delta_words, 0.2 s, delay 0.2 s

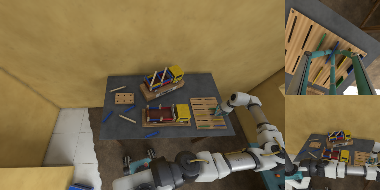R 621 990 372, 0 100 0, 3 0 -100, 3, tips 0 -9 200, 5 4 200, -6 4 199. Base. Camera 1812, -1 87 50, 100 1 0

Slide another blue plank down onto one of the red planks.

R right 0 close 2t500513495i486491493m512491494 B500500500
